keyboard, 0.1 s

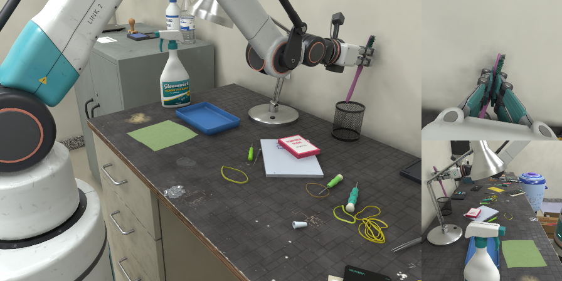R 426 256 998, 82 22 53, 55 0 -84, 4. Camera 494, -1 45 89, 100 1 0

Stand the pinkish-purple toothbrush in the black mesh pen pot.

> f15 w1 x4
